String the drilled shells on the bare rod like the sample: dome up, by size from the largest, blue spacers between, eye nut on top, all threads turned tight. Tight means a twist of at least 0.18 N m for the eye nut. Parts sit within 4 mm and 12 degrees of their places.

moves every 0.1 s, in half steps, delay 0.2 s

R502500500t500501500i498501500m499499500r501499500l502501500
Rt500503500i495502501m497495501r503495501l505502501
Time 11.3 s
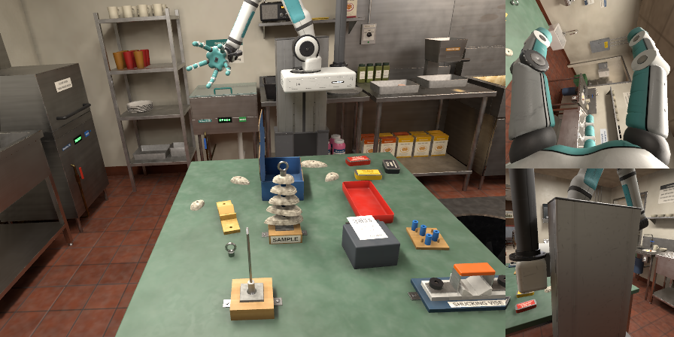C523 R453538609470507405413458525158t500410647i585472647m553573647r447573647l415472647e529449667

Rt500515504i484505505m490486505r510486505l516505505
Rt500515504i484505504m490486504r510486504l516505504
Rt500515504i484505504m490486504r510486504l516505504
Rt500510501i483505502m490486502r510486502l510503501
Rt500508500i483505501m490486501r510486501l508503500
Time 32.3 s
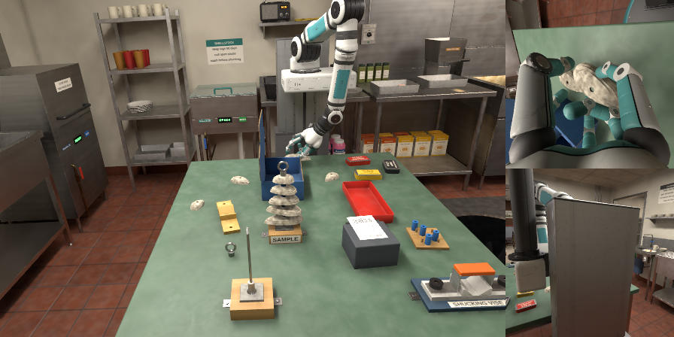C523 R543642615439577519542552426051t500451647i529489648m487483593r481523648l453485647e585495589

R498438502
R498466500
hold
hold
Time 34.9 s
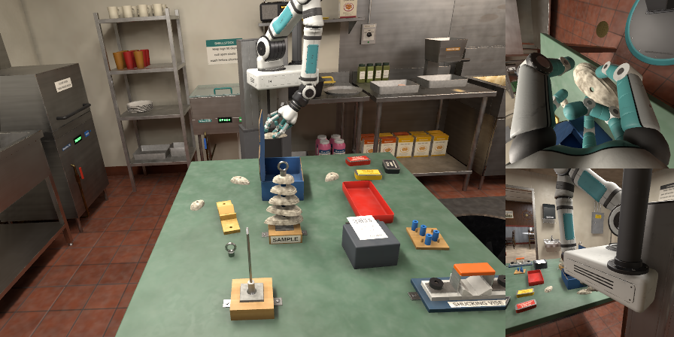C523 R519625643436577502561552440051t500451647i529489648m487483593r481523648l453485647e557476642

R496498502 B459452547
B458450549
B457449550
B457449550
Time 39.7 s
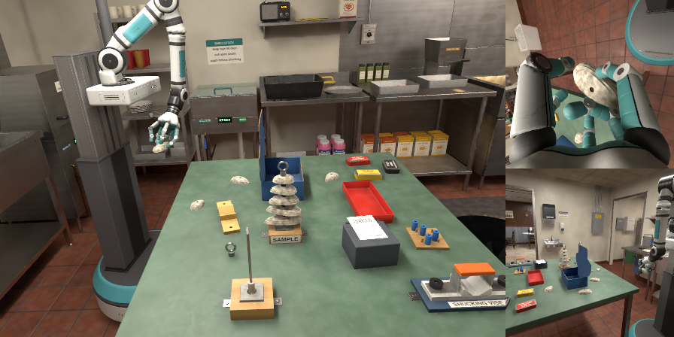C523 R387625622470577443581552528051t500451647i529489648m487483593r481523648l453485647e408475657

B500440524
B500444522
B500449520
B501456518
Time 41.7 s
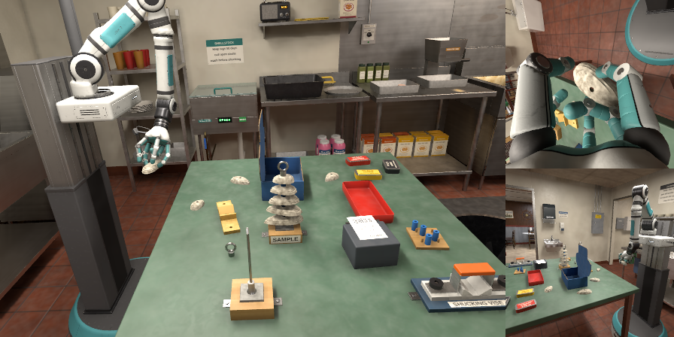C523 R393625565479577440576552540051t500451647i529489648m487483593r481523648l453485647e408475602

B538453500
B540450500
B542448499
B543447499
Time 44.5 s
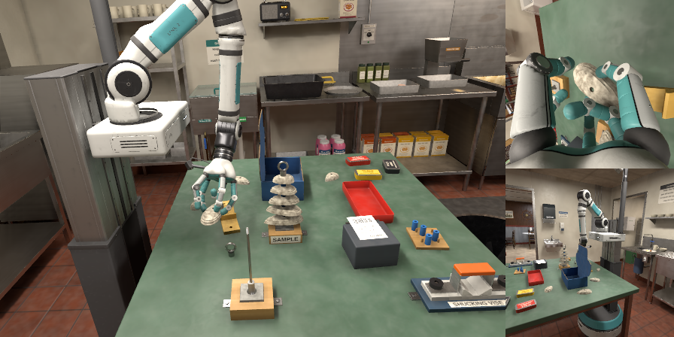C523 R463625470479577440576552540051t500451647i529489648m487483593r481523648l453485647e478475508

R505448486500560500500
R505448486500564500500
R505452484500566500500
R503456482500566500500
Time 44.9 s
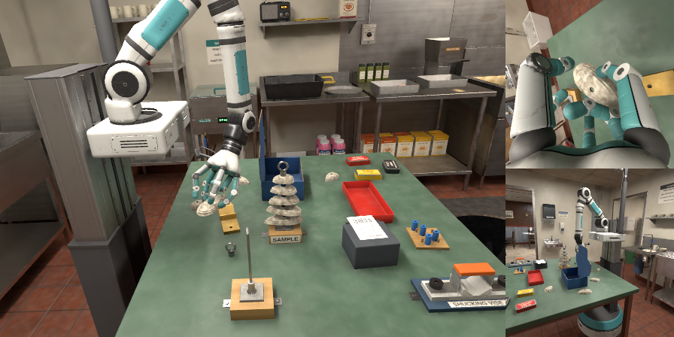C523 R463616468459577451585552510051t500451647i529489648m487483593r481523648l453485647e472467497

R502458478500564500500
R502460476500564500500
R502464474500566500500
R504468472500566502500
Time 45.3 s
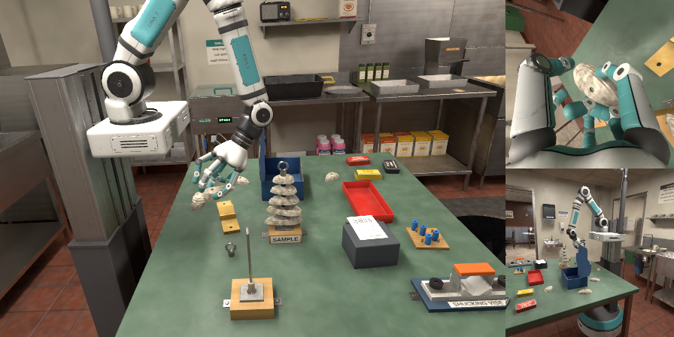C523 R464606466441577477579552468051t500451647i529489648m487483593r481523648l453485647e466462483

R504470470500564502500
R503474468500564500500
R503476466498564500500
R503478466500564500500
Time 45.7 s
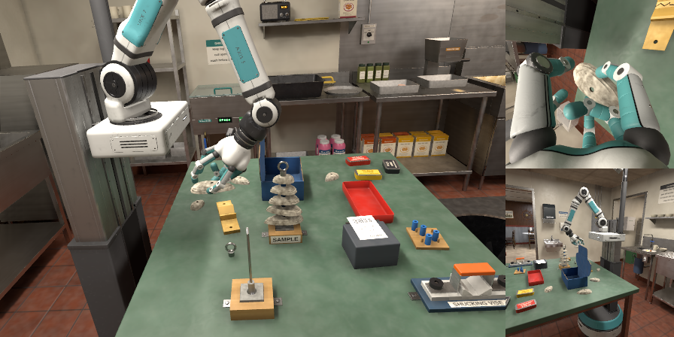C523 R465599461437577509553552433051t500451647i529489648m487483593r481523648l453485647e461460471

R503482464500564500500
R503486464500564500500
R503488464500564500500
R501490464500564500500
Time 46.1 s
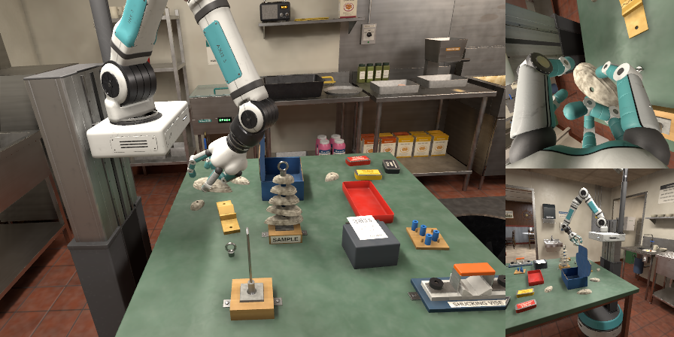C523 R467595455447577535520552417051t500451647i529489648m487483593r481523648l453485647e454460460

R501492462500564500500
R503494462500566500500
R503496464500566500500
R501498464498564500500
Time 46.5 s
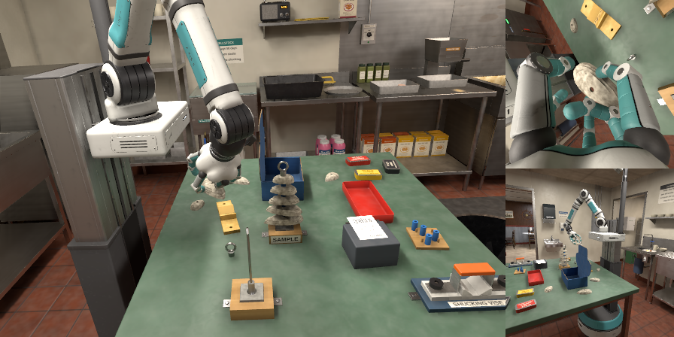C523 R468592446474577559472552419051t500451647i529489648m487483593r481523648l453485647e446460451

R501498464500564500500
R503498464500564500500
R505500461500564500500
R505500461500564500500
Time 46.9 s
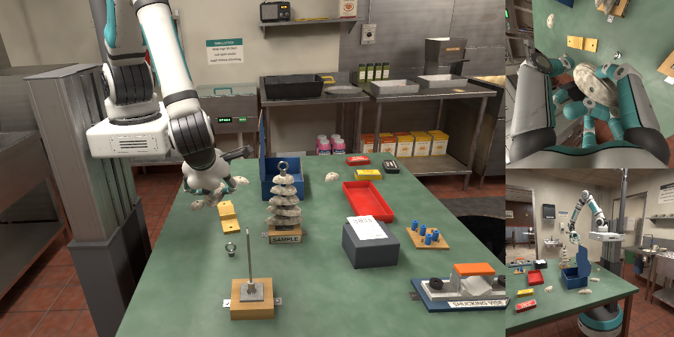C523 R470592437506577564436552443051t500451647i529489648m487483593r481523648l453485647e438459446

R505498461498564500500
R505498459498564500500
R507498457500564500500
R509498455500564500500
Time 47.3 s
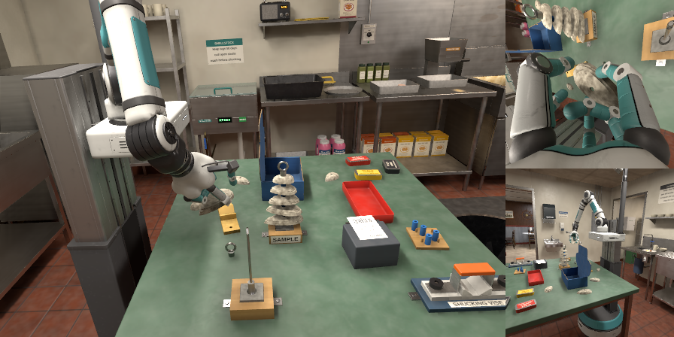C523 R472592428535577554417552481051t500451647i529489648m487483593r481523648l453485647e430458445

R509498455498560500500
R507500461498548500500
R506498471500534500500
R503498486500516498500
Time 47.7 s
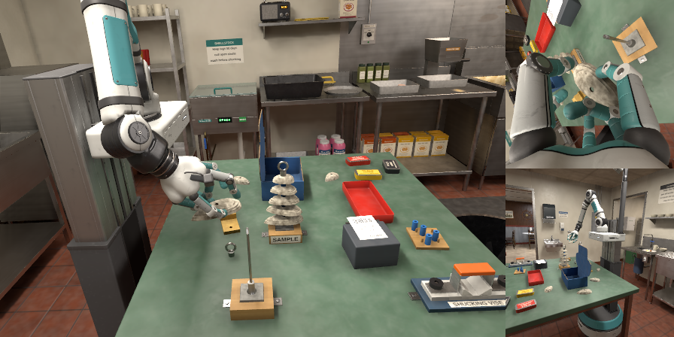C523 R475592417556577531417551522051t500451647i529489648m487483593r481523648l453485647e425455447

hold
R500500502498500500500
hold
R500498502500500500500
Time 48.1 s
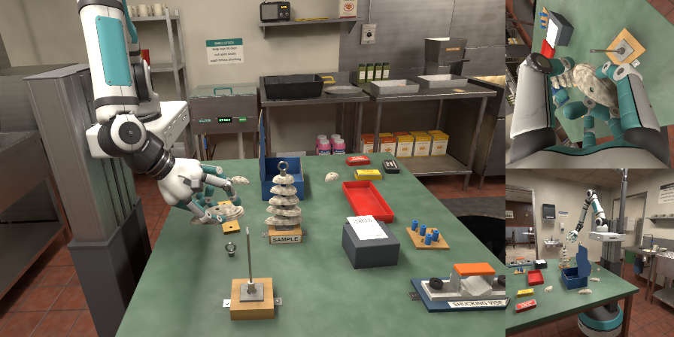C523 R475592413561576522422552535051t500451647i529489648m487483593r481523648l453485647e424455447

hold
R502498500
R522500494
R543504489
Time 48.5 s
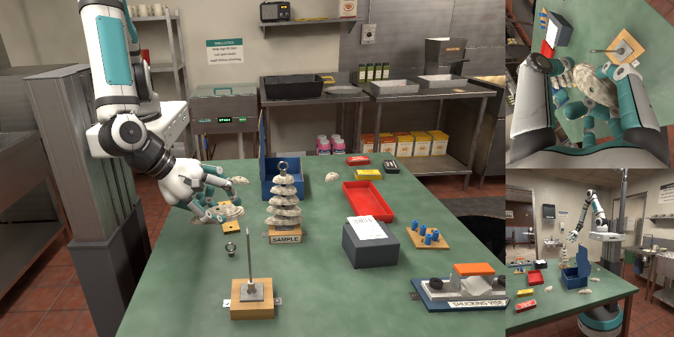C523 R476592413561577521422552535051t500451647i529489648m487483593r481523648l453485647e424455447

R553506484
R553506484
R545512486
R533520489
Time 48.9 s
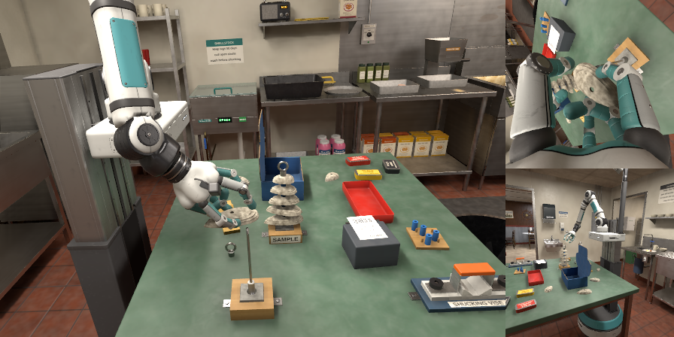C523 R485593410560577522422552535051t500451647i529489648m487483593r481523648l453485647e428457445

R518524495
R504526500
R498522502
R498516500
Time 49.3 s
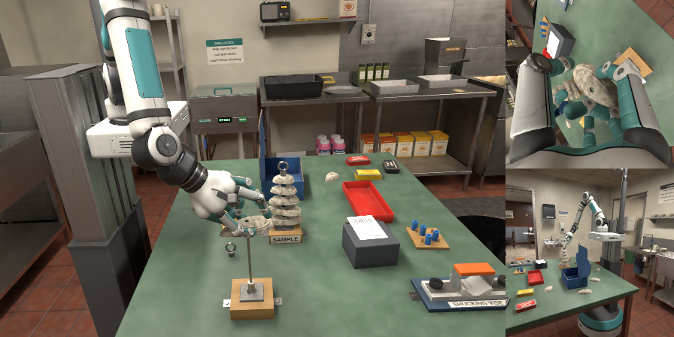C523 R491597408560577522422552535051t500451647i529489648m487483593r481523648l453485647e433461441

R498510500
hold
hold
hold
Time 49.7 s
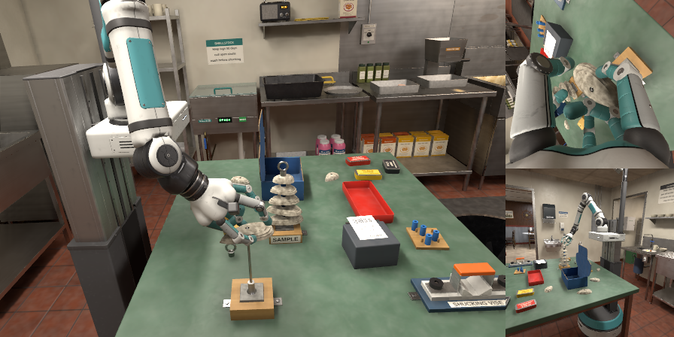C523 R491601408560577522422552535051t500451647i529489648m487483593r481523648l453485647e434463438

hold
hold
R500498504
R500498506
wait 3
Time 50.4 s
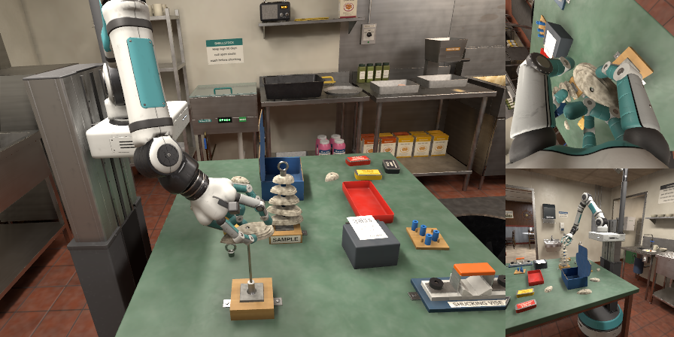C523 R491601408560577521422552535051t500451647i529489648m487483593r481523648l453485647e435463438

R498516500
R498536500
R498544502
R498546502
R500544502
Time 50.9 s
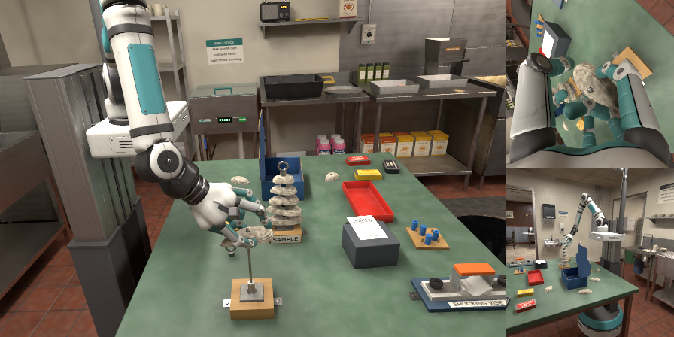C523 R491605408561577521422552535051t500451647i528487648m487483593r480522648l453485647e436466435

R498542502
R498542502i489506496
R498544502
R498544500
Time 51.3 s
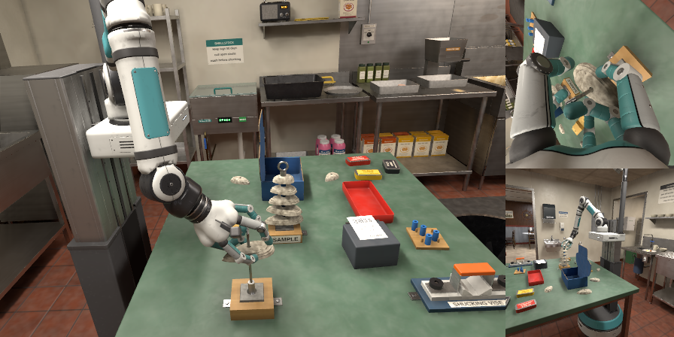C523 R491615408560577522422552535051t500451647i529489648m487483593r481523648l453485647e438473429

R498542500
R498542502
R498540502
R498538502
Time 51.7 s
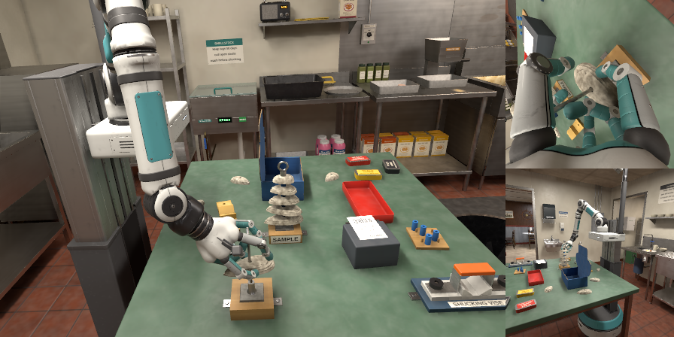C523 R491626408560577522422552535051t500451647i529489648m487483593r481523648l453485647e441481423

R498536500
R498530500
R498522502
R498512502
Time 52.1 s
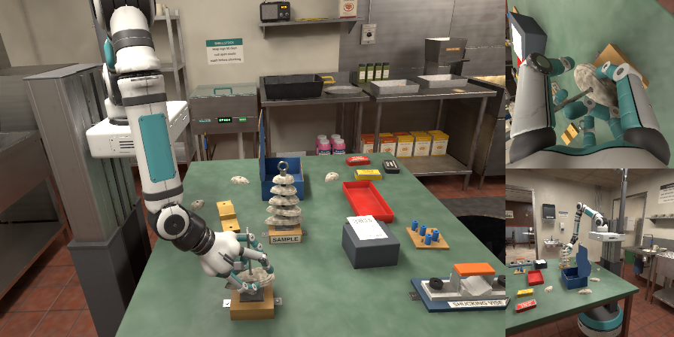C523 R491635408561577522422552535051t500451647i529489648m487483593r481523648l453485647e443488418

hold
hold
hold
Ri508498500r495507500
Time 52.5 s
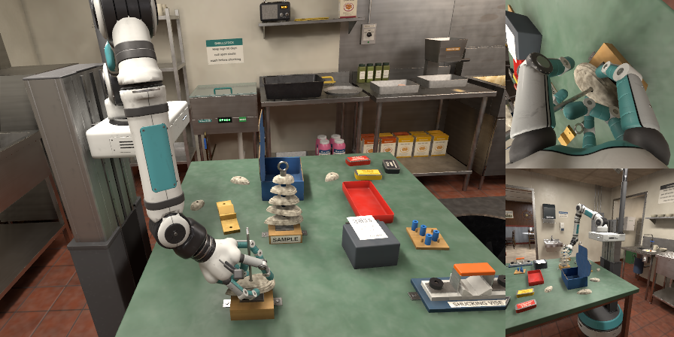C523 R491638408561577521422552535051t500451647i529489648m487483593r481523648l453485647e443491417

Ri506498499r496505499
Rr496505499
Ri507498499r496507499
Ri507499500r496507500
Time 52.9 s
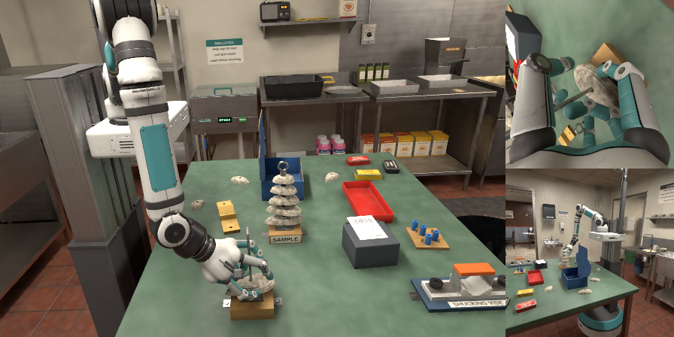C523 R491638408560577521422552535053t500451647i531488648m487483593r480525648l453485647e443491417

Rr497505500
Ri503500500r499503500
hold
hold
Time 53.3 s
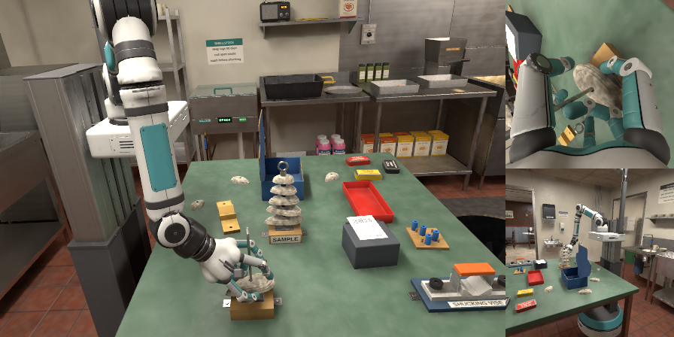C523 R491638408560577521422552535058t500451647i539486647m487483593r475533647l453485647e443491417

hold
R483480493
R465462485498498500500
R454452474494494500500
R455450465488488501500
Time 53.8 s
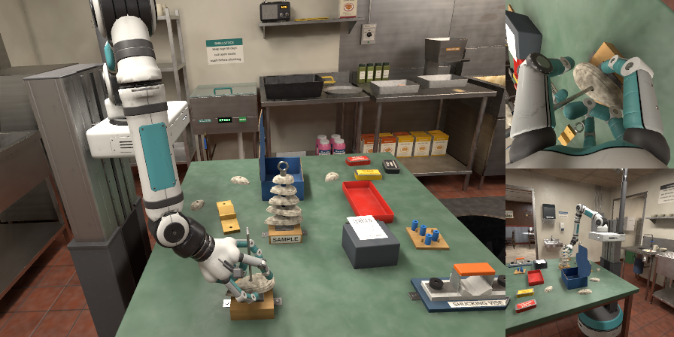C523 R490637407560577521422552535060t500451647i540486647m487483593r475534647l453485647e442490417

R474452454476478504500
R498454444466468507500
R522458444460464507500
R540462447456460505500
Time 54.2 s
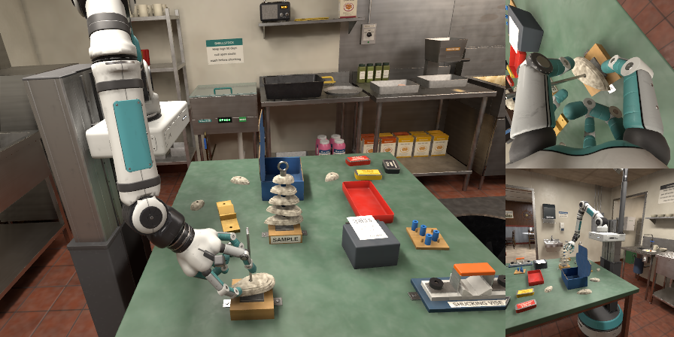C523 R481626399557580519418554521060t500451647i540486647m487483593r475534647l453485647e434481420

R555464454456458505500
R565464459458456505500
R578462466458452503500
R588462471456448503500
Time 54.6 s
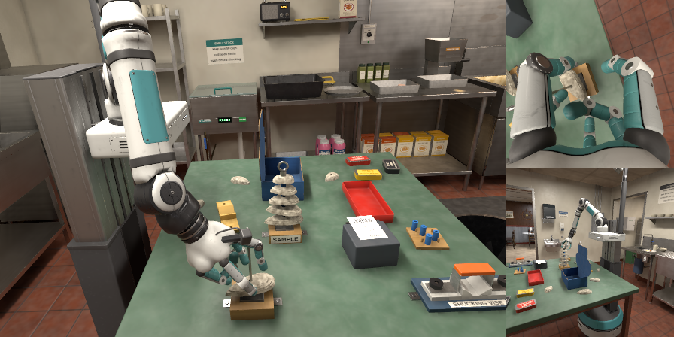C523 R489618386549587508416550479060t500451647i540486647m487483593r475534647l453485647e439475427

R599466482454444504500
R608470492454438504500
R611476505456434503500
R612482515458434503500
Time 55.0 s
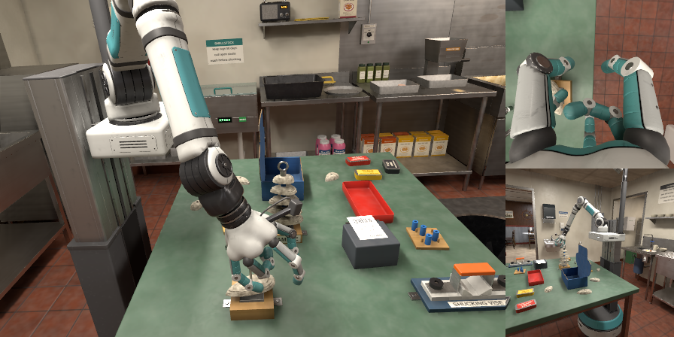C523 R505611379545589499429535439060t500451647i540486647m487483593r475534647l453485647e447473433

R612490525460432505500
R611494533462430505500
R606498542462430505500
R602502548462430507500
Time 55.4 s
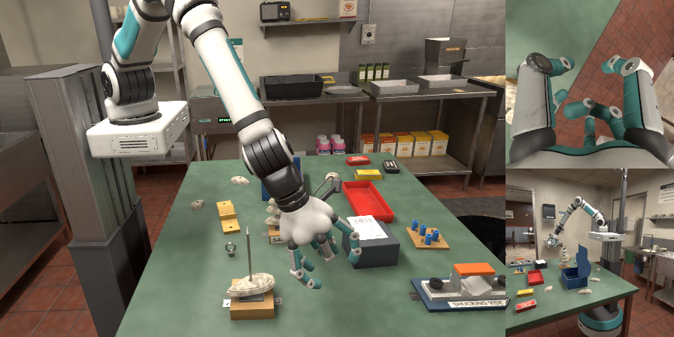C523 R533607381543590491476502403060t500451647i540486647m487483593r475534647l453485647e459477438

R598504552462432507500
R595506557464432507500
R591506559462430507500
R587506561462430507500
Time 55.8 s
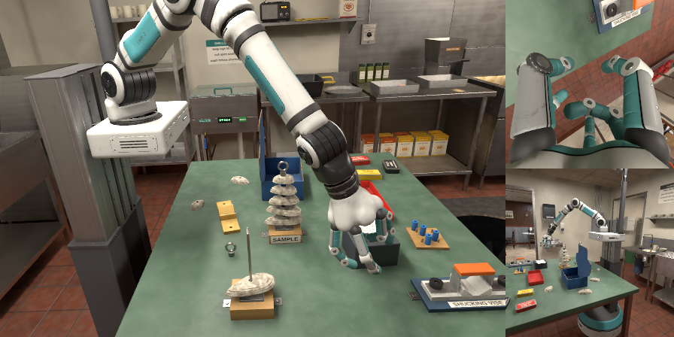C523 R554608389543590489524477406060t500451647i540486647m487483593r475534647l453485647e470483444

R583504562460432507500
R581502564460432507500
R577502566461432509500
R574504568459434509500
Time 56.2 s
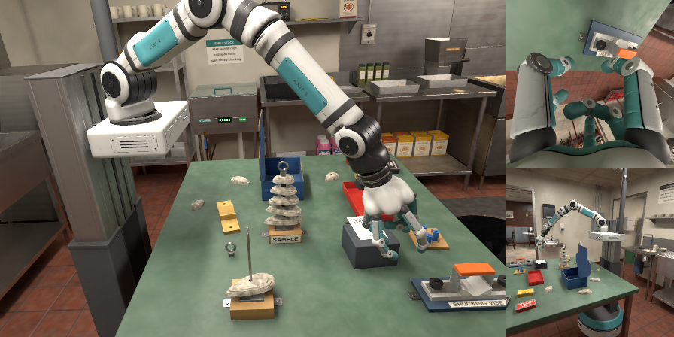C523 R575610402543589487569458441060t500451647i540486647m487483593r475534647l453485647e480490451

R568506573459434509500
R562510575459434509500
R554516578457436511500
R547520583457436513500
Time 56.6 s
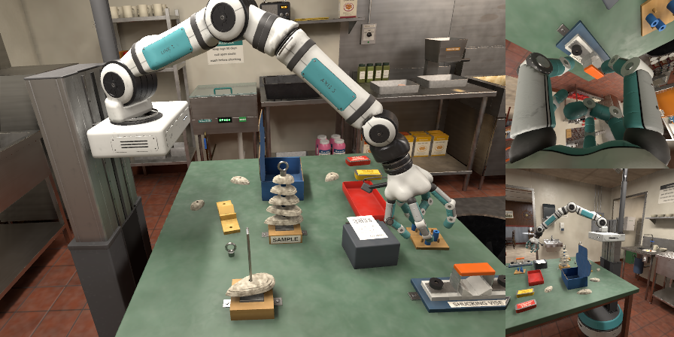C523 R595611418545588482589456506060t500451647i540486647m487483593r475534647l453485647e489497460

R541524585457436515500
R533530586457438517500
R525536588455438520500
R519540589453440520500
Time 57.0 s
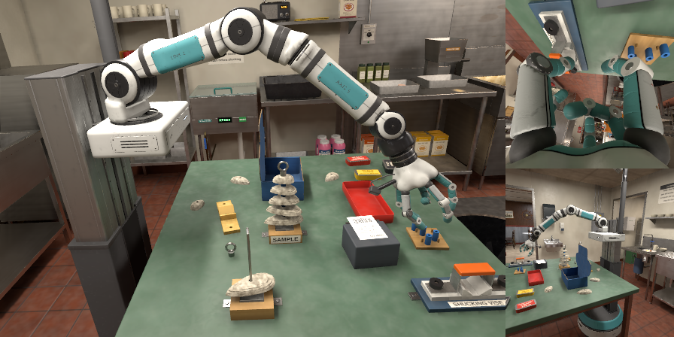C523 R607616436546586476576477561060t500451647i540486647m487483593r475534647l453485647e495505470

R513542589453442520500
R507546588454442522500
R501546586454444522500
R496544581455450520500
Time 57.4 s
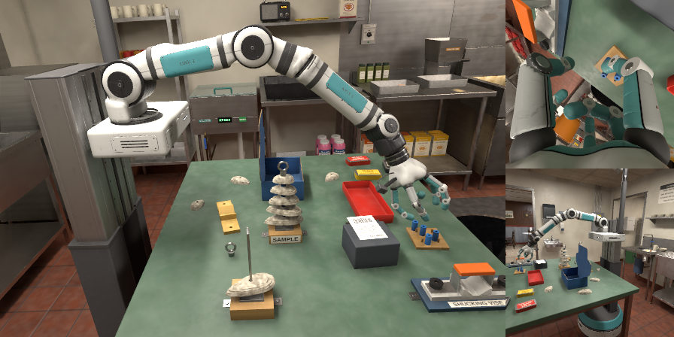C523 R612625456545583467540514591060t500451647i540486647m487483593r475534647l453485647e499515482

R493534563465460515500
R491526541477474510500
R495512518488486503500
R496502504496496500500
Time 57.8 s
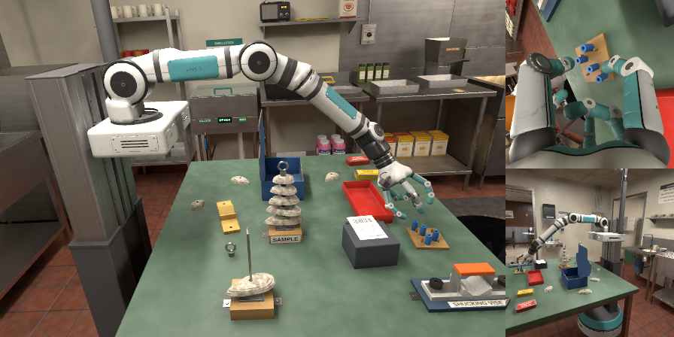C523 R612635473546578458500547588060t500451647i540486647m487483593r475534647l453485647e501525494

hold
hold
hold
hold
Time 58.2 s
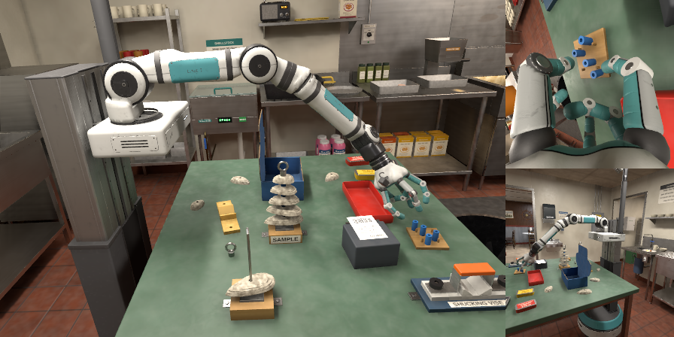C523 R612637476547577456494552585060t500451647i540486647m487483593r475534647l453485647e501527496

hold
R496498494
hold
R498496496
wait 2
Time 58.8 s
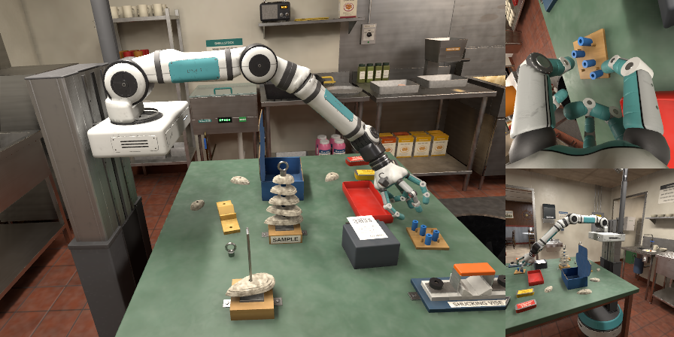C523 R612637475547577457494552585060t500451647i540486647m487483593r475534647l453485647e501526496

Ri491503500r505493500
Ri494502502r504495502
Ri494502502r504495502
Ri493503501r504494501
Ri491504499r505492500
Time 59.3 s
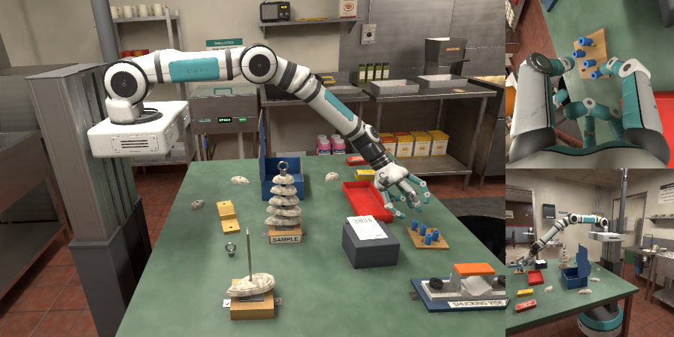C523 R612637475547577457494552585057t500451647i536488648m487483593r478531647l453485647e501526496

Ri490504498r506492499
Ri491503498r506492498
hold
hold
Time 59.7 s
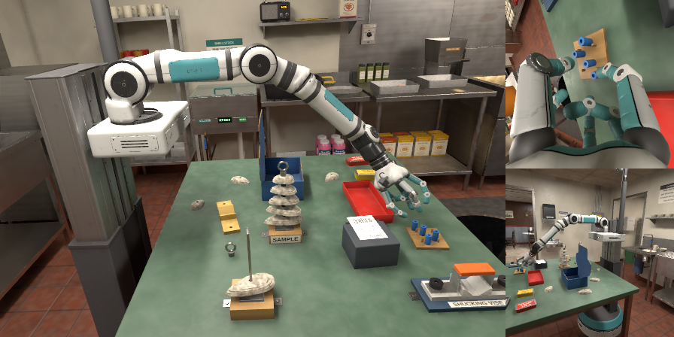C523 R612637475547577457494552585051t500451647i528491648m487483593r483524648l453485647e501526496

R503514490
R509530483
R509534481
R511526485
